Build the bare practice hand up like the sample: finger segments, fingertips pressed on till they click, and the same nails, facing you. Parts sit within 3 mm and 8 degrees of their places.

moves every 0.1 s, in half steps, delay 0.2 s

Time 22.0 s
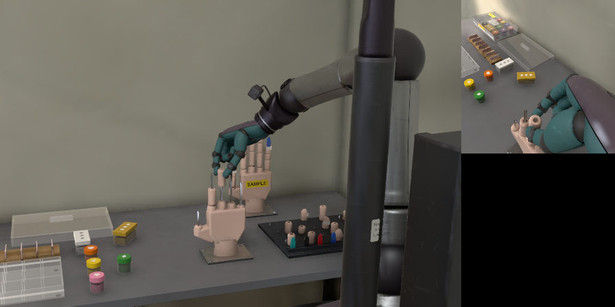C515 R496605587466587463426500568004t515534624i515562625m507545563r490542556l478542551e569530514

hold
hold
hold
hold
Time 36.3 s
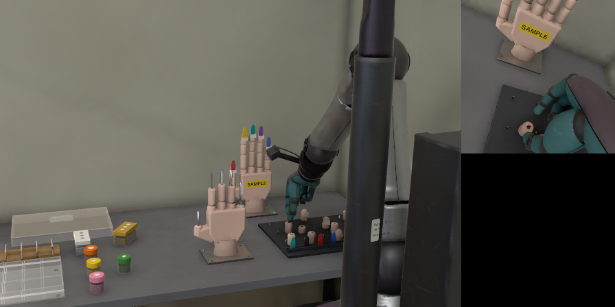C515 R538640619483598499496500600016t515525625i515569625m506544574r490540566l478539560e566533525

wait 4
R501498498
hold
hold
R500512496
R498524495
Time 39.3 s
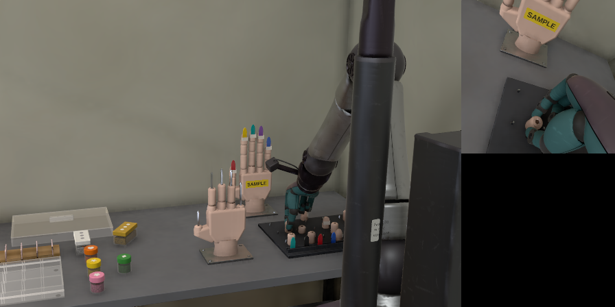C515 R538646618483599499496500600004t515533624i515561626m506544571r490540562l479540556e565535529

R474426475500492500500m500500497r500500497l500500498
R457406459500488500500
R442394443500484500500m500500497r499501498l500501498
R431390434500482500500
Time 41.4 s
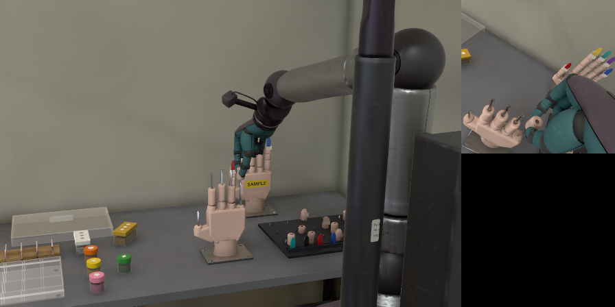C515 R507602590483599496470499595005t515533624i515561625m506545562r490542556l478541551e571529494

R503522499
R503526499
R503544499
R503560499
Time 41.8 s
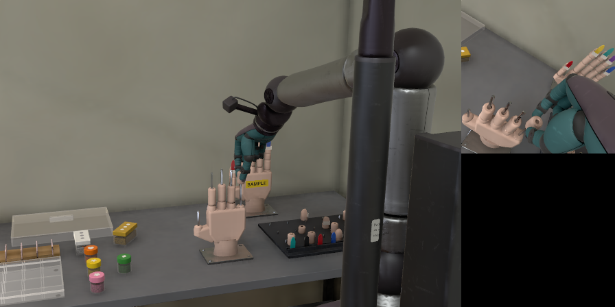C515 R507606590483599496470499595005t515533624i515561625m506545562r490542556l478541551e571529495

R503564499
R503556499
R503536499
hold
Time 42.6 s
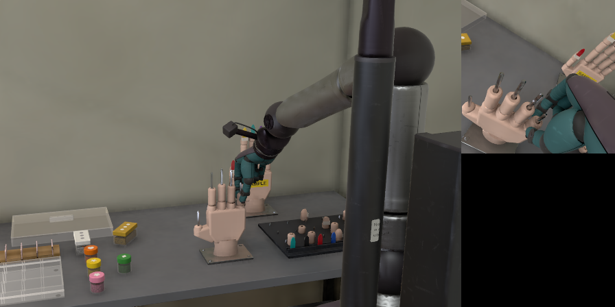C515 R507618590483599496470498595005t515533624i515561625m506545562r490542556l478541551e569529499

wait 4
Rt501505499i501495499
Rt500501500i500499500
Rt500498500i500502500
Rt500496500i500504500
Rt500493500i500507500m500500502r500499502l500499501
Rm500497504r500497503l500499504
R502498501m500499505r500499506l500499503
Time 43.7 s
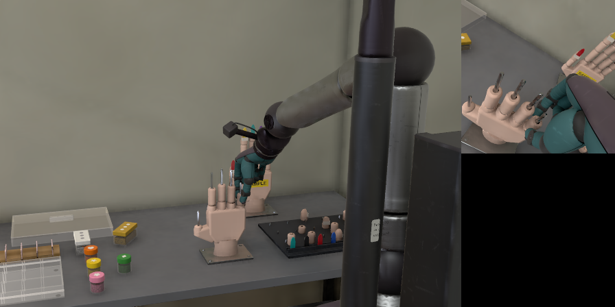C515 R507618590483599496470498595011t515529624i516565626m506545563r490542556l478541551e569529499

Rm500500506l501499506
Rm500500506r500500504l501499504
Rm500500502l501499504
R503498499m500500502r500500502l500500502
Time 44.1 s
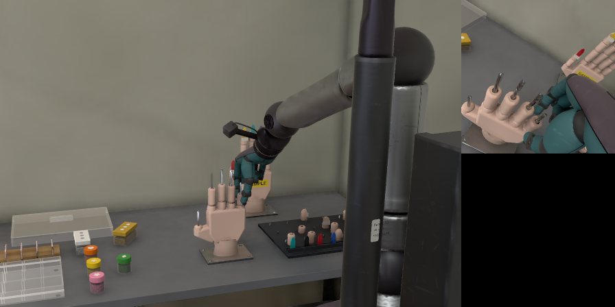C515 R507618590483599496470498595016t515525624i515569626m506544570r490540563l479539558e569529499

R503494499m500500502r500500502
R504488500r500500502l500500501
R507480503m500500502r500500502
R524490515500506500500m500500502
R551512534500516500500
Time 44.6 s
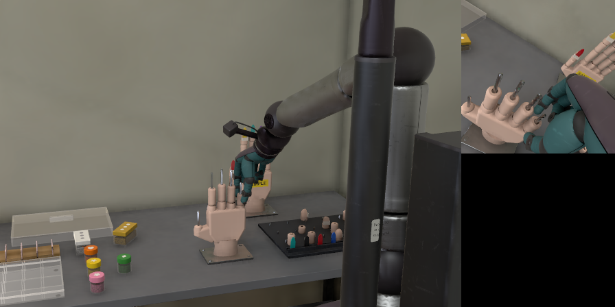C515 R507617590483599496469498595016t515525624i515569626m507543572r490540565l479539560e569529499

R577536552498526499500
R595554562498536499500
R601560567497540501500
R603564568500544500500
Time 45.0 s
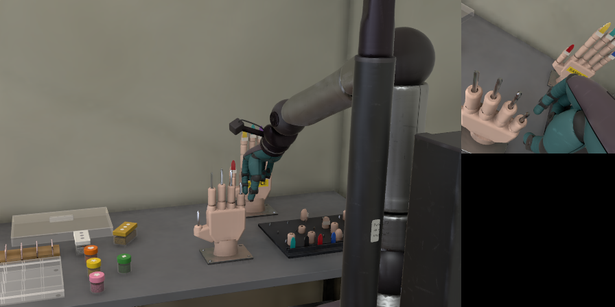C515 R515619596483599497478499598016t515525624i515569626m507543574r490540566l479539560e568529501

R605566569500544500500
R603568568500544500500
R598566566500540500500
R587564559500534500500
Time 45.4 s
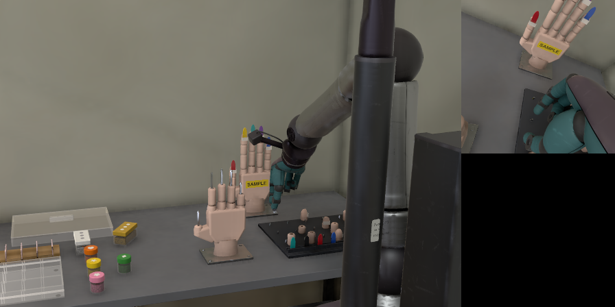C515 R531629607483598500501500600016t515525624i515569626m507543574r490540566l479539560e565530511

R572558545500526500500
R551550532
R531536518501508498500
R516522509
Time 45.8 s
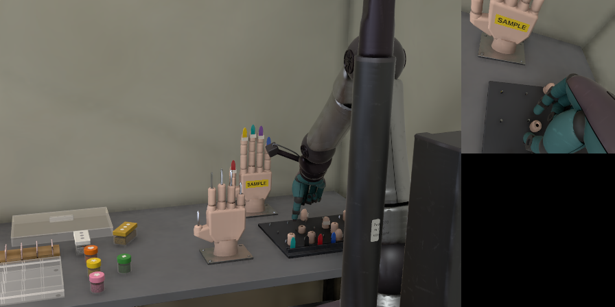C515 R545641616482598503520501598016t515525624i515569626m507543574r490540566l479539560e561532521

hold
R503502499
hold
hold
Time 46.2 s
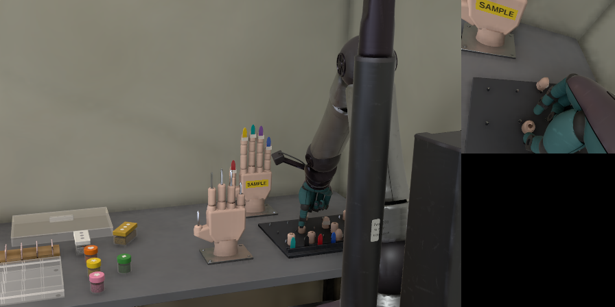C515 R547643618483599503522500598016t515525624i515569626m507543574r490540566l479539560e560533524

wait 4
R501498498
hold
hold
R499508497
R499518497
R499526497499500502500
R499526497
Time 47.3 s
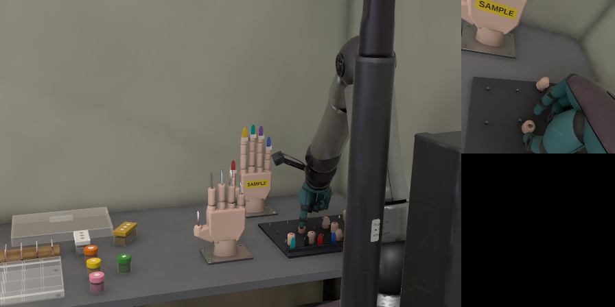C515 R547644618483599504522500598016t515525624i515569626m507543574r490540566l479539560e559534524

hold
R501508498
hold
hold
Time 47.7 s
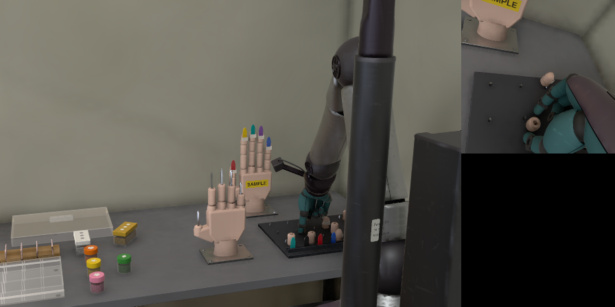C515 R546648618483598503522501598016t515525624i515569626m507543574r490540566l479539560e558534526

Rt500505500i500493499
hold
Rt500505500
Rt500504500i500496500
Rt500504500i500496500
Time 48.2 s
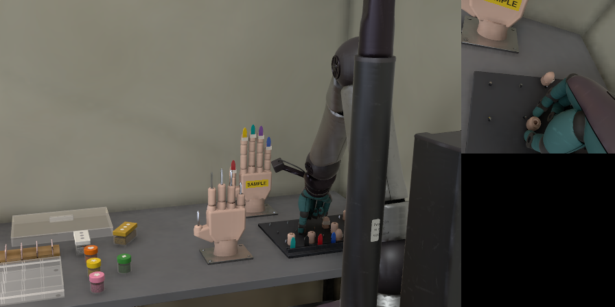C515 R546648618483598503522501598009t515529624i516563625m507543574r490540566l479539560e558534527

Rt500504500
Rt500502499i500498499
Rt501506498i501495498m500500499r500500498l500500498
Rt501508497i501492497m500500497r500500497l501500497
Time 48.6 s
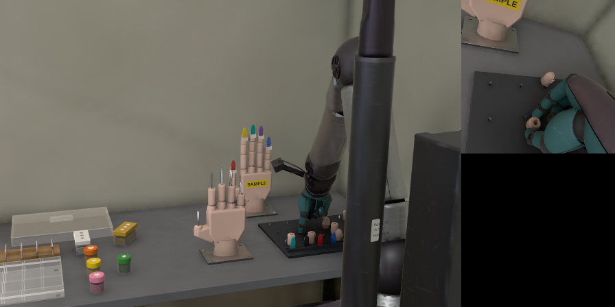C515 R546648618483598503522501598006t515531625i515561626m507543574r490540566l479539560e558534527

R501494498
R499486497m500500497r500500497l501501497
R493466492500498500500i501493498m500500497r500500497
R481446485500496500500m500500497l500500498
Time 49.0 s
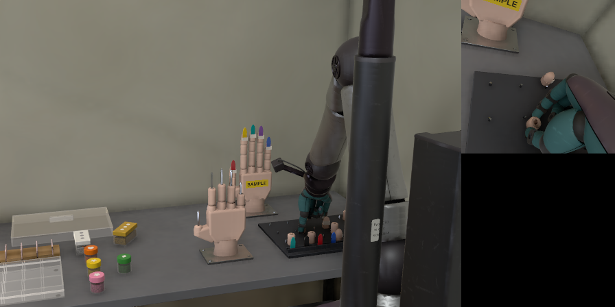C515 R546647618483598503522501598005t515532624i516560625m507544571r490540563l479539557e558534526

R464424473500492500500m500500497r500500497l500500498
R447410461500490500500
R437400454500486500500m500500497r500501497l500501498
R432396452500484500500
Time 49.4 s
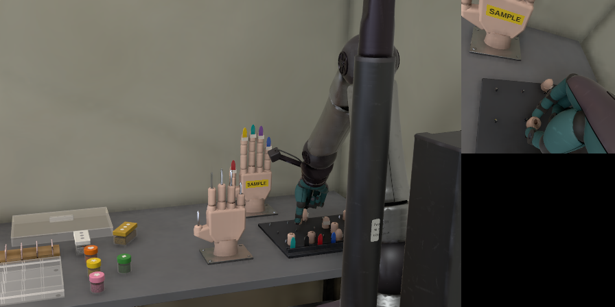C515 R541637614483598503519501598005t515532624i516561625m507544568r490540560l479540554e561531517

R429396448500482500500m500500497r500501498l500501498
R427396447500482500500
R426400445499482502500t500507498m500501498r499501498l500501498
R424402444499482502500
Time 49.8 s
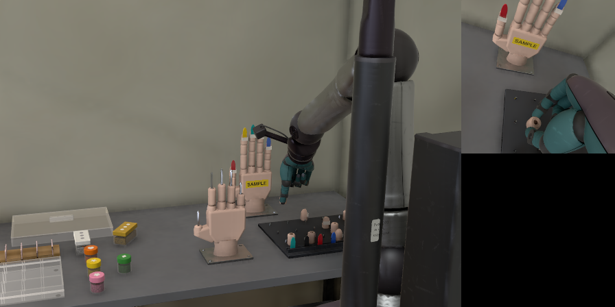C515 R530621607483598501510500600005t515532624i516561625m507544565r491541557l479541552e566529504

R421408442499482502500
R419416442500484500500m500501499r500502499
R421438442500486500500
R429460448500490500500
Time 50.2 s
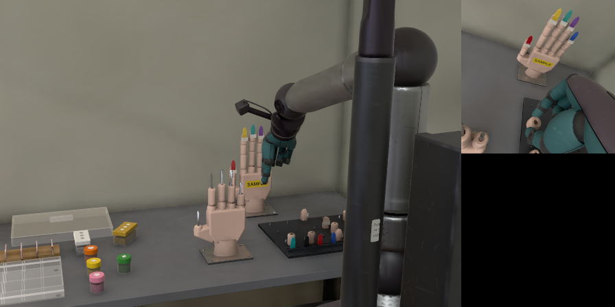C515 R517606598482598500500500600005t515532624i516561625m507545563r490542556l478542551e570529496

R447490461
R467508476499496502500
R483514488
hold
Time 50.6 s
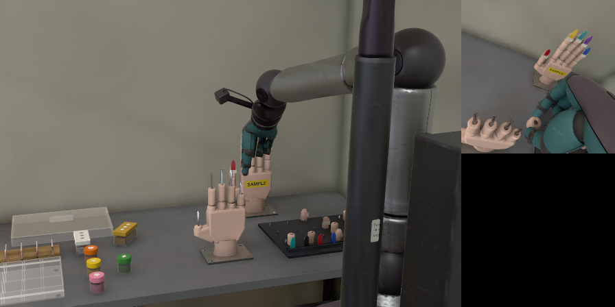C515 R507603591482598499496501600006t515532624i516561625m507546563r490543555l478542551e571529495

hold
hold
hold
hold
hold
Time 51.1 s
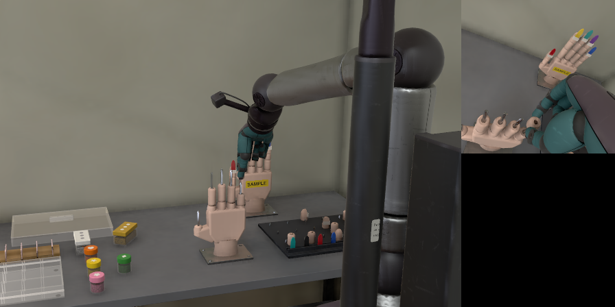C515 R507604590482598498495501600006t515532624i516561625m507546563r490543555l478542551e571529495

R504500500
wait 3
R503502499503500499500
R502508496505500498500
R502512496
R502516496
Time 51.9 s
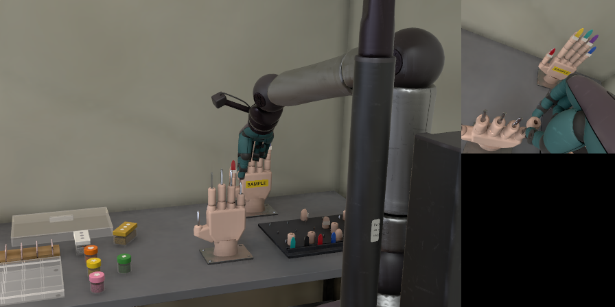C515 R507604590482598499495500600006t515532624i516561625m507546563r490543555l478542551e571529495

R501520498
R501526498
R503532499
R503534499
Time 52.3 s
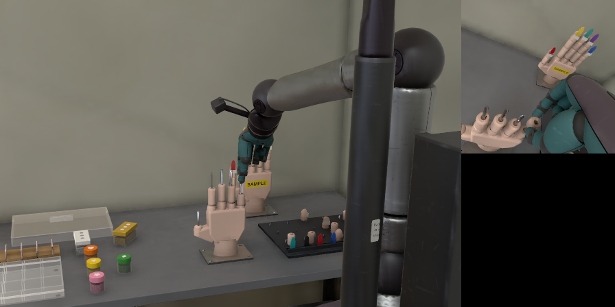C515 R507607590483598501495498600006t515532624i516561625m507546563r490543555l478542551e571529495

R503526499
hold
hold
hold
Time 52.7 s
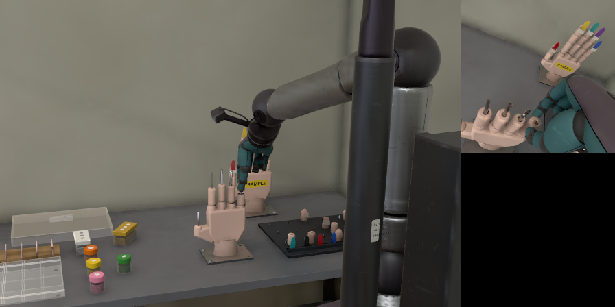C515 R507612590483599501495499600006t515532624i516561625m507546563r490543555l478542551e570529497

hold
Rt500503499i501496499
Rt501500500i500499500
Rt500498500i500502500
Rt500496500i500504500
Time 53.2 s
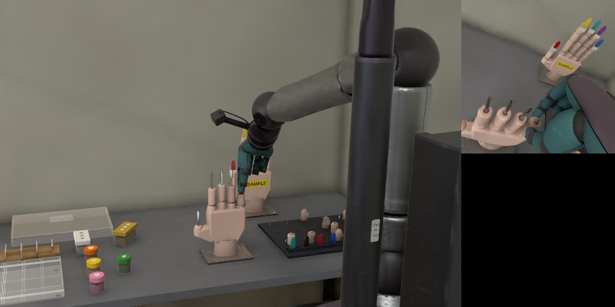C515 R507612590483598501495499600007t515531624i516561625m507546563r490543555l478542551e570529497

Rt500496500i500505500
Rm500500501r500499501l500500501
Rt500497500i500503500m500499505r500498504l500498504
Rm500498507r500497505l501497504
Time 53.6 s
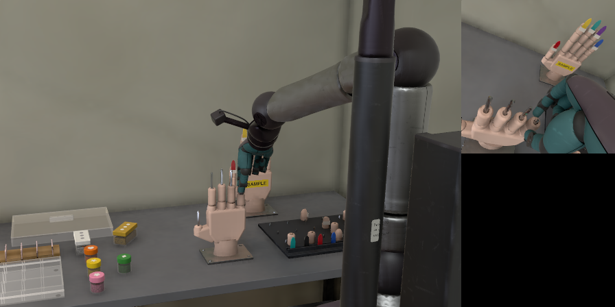C515 R507612590483598501495499600013t515528624i516566625m507546563r490543556l478542551e570529497

Ri500502500m499498507r500499506l500499504
R502496501i499501500m499500506r500499504l500500502
R504482502m499500504l500500502
R505460504499502497500m500500502r500500502
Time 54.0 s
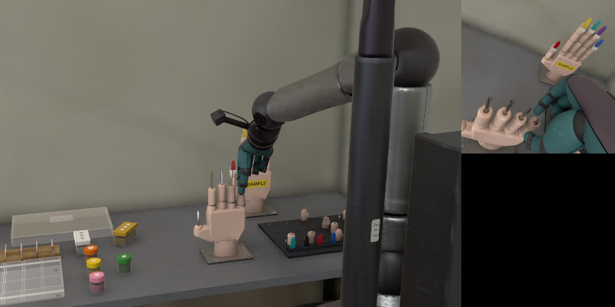C515 R507612590483598501495499600015t515526624i516568625m506543571r490541562l478540555e570529497

R513442515497506492500m500500502r500500502l500500502
R525436531496512485500r500500502
R546454549495518476500r500500502l501500502
R567486561492524468500r500500502
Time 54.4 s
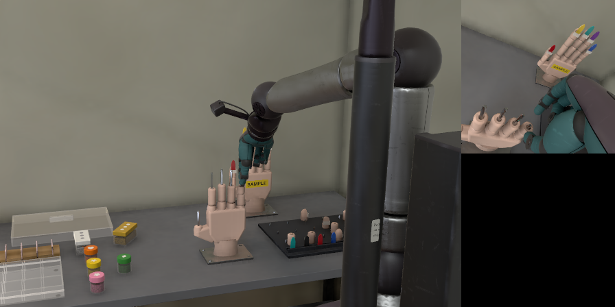C515 R508605592486599500498500600015t515526624i515568625m506543574r490540564l478540557e570529496

R584524562491528461500
R594558555489532456500l500500501
R597582543490536454500
R598598531489536451500
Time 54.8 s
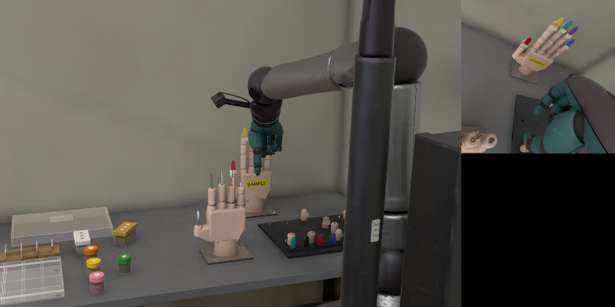C515 R521606601505600496512504599015t515526624i515568625m506543574r490540566l479539559e565529504

R598606520489536451500
R597610509489536451500
R593608498492532455500
R585602488492528459500e453532571
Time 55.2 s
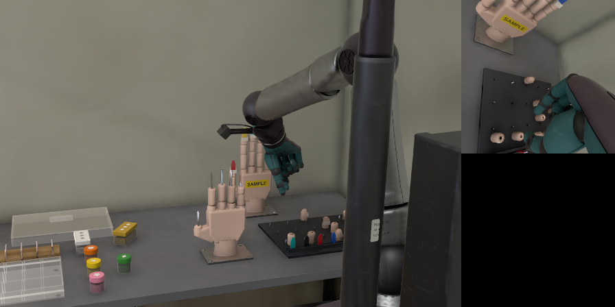C515 R537622605529595486533504594015t515526624i515568625m506543574r490540566l479539559e556532517

R566588484494522469500
R546572486
R524550491
R511530494
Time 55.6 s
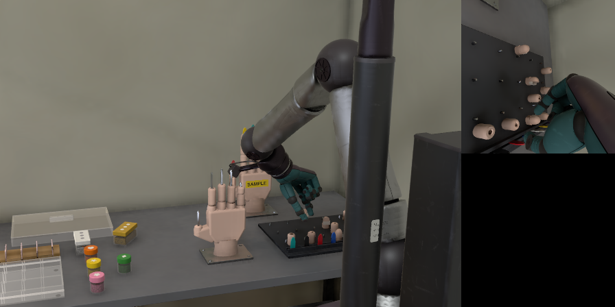C515 R549637603544587477546500589015t515526624i515568625m506543574r490540566l479539559e549536526

hold
hold
R503500499
hold
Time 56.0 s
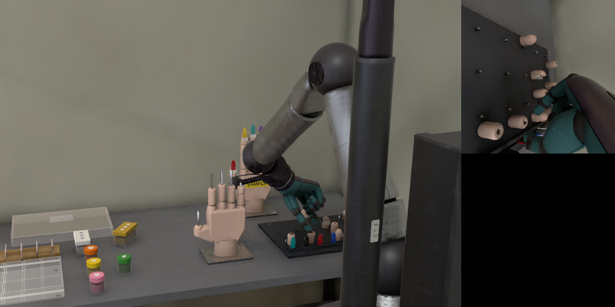C515 R550641602544587477546500589015t515526624i515568625m506543574r490540566l479539559e548537528

hold
R503512499
R500526500
R501534498
R501534498
R501524498
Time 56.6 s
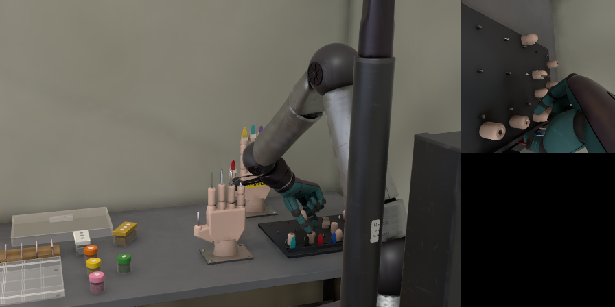C515 R550643603544587477546500589015t515526624i515568625m506543574r490540566l479539559e547538530

hold
hold
hold
hold
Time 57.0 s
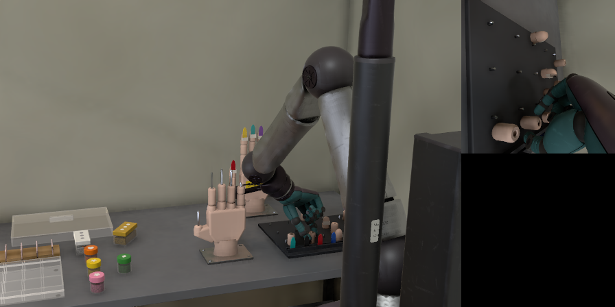C515 R550647602544587477546500589015t515526624i515568625m506543574r490540566l479539559e546539531

Rt500503500i500496500
hold
Ri500496500
R503498499t500503500i500496500
Ri500496500
Rt500503500i501496500
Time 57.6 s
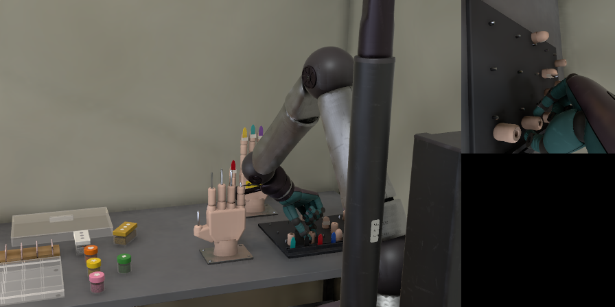C515 R550647602544587477546500589010t515529624i515564625m506543574r490540566l479539559e546539531

Rt500503500i501495500
Rt500499500i500499500
Rt500503499i500495498m500500499r500500499l500500499
Rt501507498i501492497m500500497r500500497l500500497
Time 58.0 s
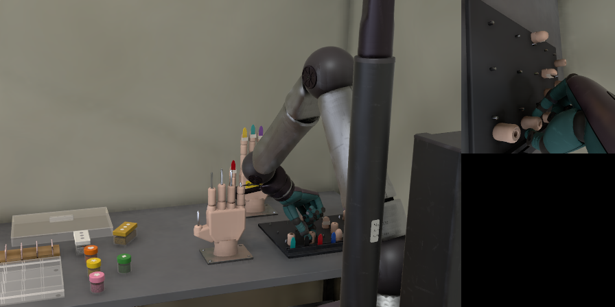C515 R550647602544587477546500589007t515530624i516561626m506544574r490540566l479539559e546539531

Rt501508498i501493498l501500497
R502494501t501508498m500500497r500500497
R502486501t500508498m500500497r500500497l501501498
R499468502i501493498m500500497r500500497l501501498
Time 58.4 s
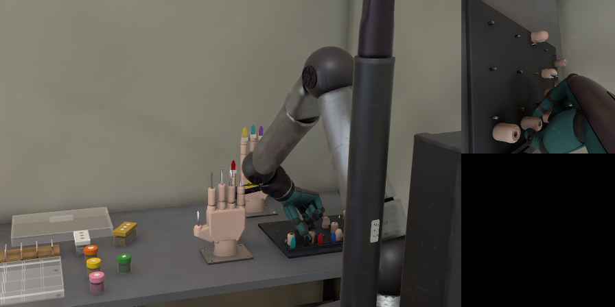C515 R550647602544587477546500589006t516531624i516560625m506544571r490540563l479539557e546539531

R493452506m500500497r500500497l500500498
R469446521498494499500m500500497r500500497l500500498
R440446541498486499500
R411448552500478500500m500500497r500501497l500501498
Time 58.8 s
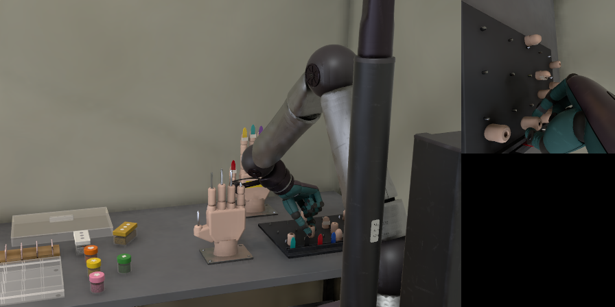C515 R548641604544587477546500589005t515532624i516560625m506544568r490540560l479540554e547538529

R392450555500474500500
R380452547500470500500m500500497l500501498
R375452540500466500500r499501499
R369452529500464500500
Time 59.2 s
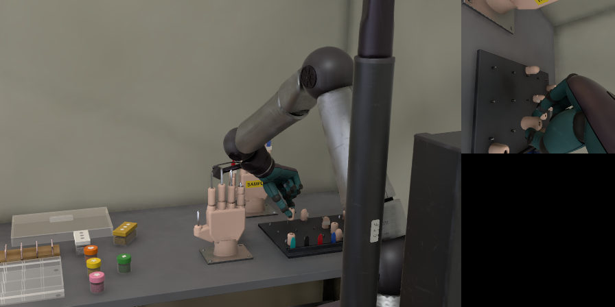C515 R533633612547586483534500594005t515532624i516560625m506544565r491541557l479541552e544540531

R367452517502464501500m500501499r499501499
R368452502502464501500
R367452488502462501500
R371450470500462500500r500502499
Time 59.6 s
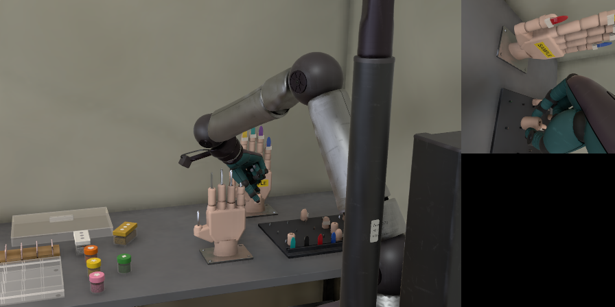C515 R512625617550586492515500599006t515532624i516560625m506545563r490542556l478541551e538543532

R376452453499462502500
R388456432499464502500e491492476
R399460413499464502500
R421468392500466500500
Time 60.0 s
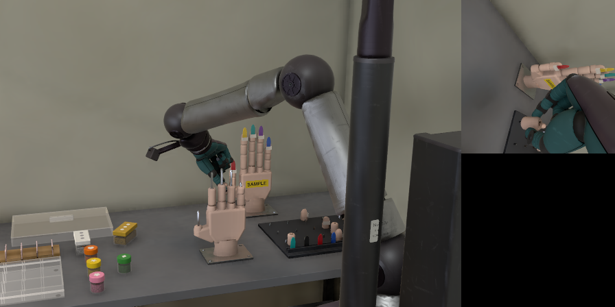C515 R489617610550586504492500600006t515532624i516560625m506545563r490543556l478541551e535543529

R445478379500468500500
R476494377500472500500
R499506390500478500500
R511516417500484500500
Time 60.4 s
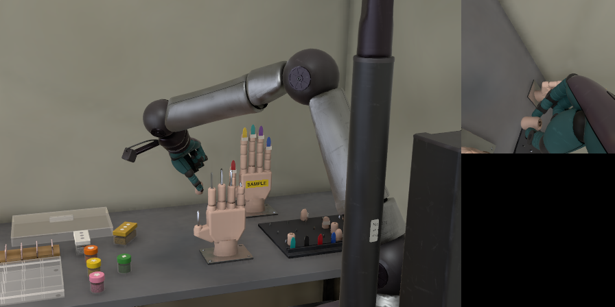C515 R480614594549586512477500597006t515532624i516560625m506545563r490543556l478541551e538538521

R515520443
R511516470
R507510485
hold
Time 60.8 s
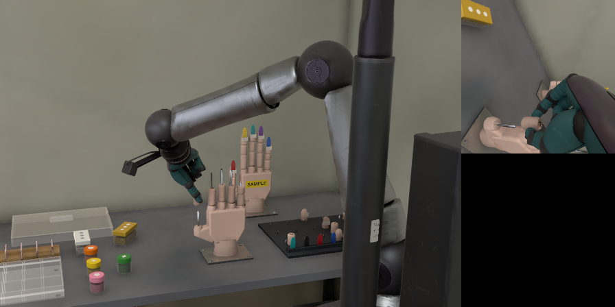C515 R482617583548586515470500595006t515532624i516560625m506545563r490543556l478541551e542535516

R503500497t502507499
hold
hold
hold
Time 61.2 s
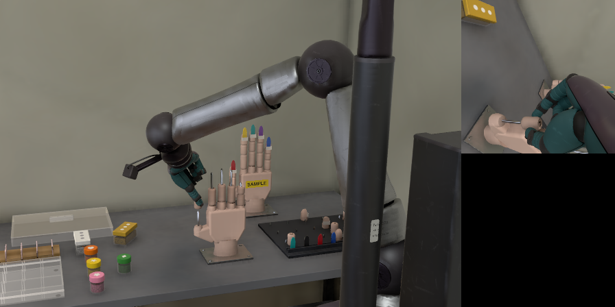C515 R482618582548586515470500595006t516532624i516560625m506545563r490543556l478541551e542535516

hold
R503502499
R503504499
R503510499
R503514499
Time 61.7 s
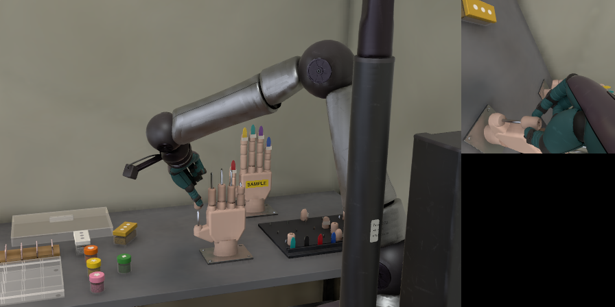C515 R482618582548586515470500595006t517532624i516560625m506545563r490543556l478541551e542535516

R503520499t499507498
R503524499
R503532499
R503538499
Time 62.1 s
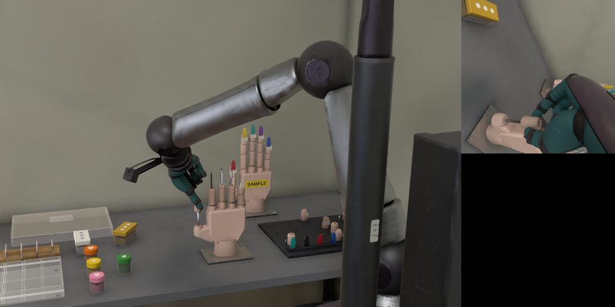C515 R482621582548586515470500595006t516532624i516560625m506545563r490543556l478541551e541536516

R503538499
R504532500
R503520499
hold
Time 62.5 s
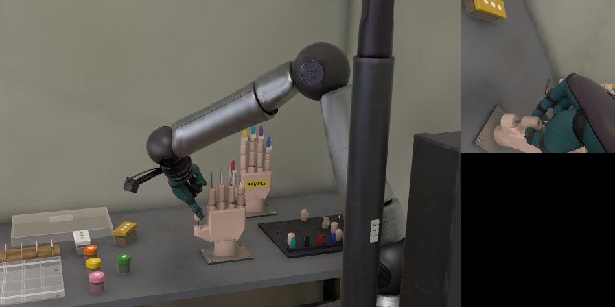C515 R482627582548586515470500595006t515532624i516560625m506545563r490543556l478541551e539537518

hold
hold
hold
Rt500504499i500496499
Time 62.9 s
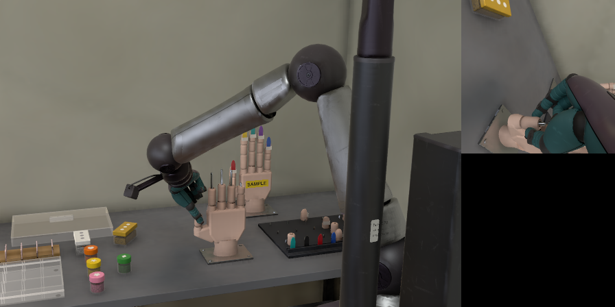C515 R482628582548586515470500595006t515532624i516560625m506545563r490543556l478541551e538537518

Rt501500500i500499500
Rt500498500i500502500
Rt500496500i500504500
Rt500494500i500507500m500500502r500499502l500499502
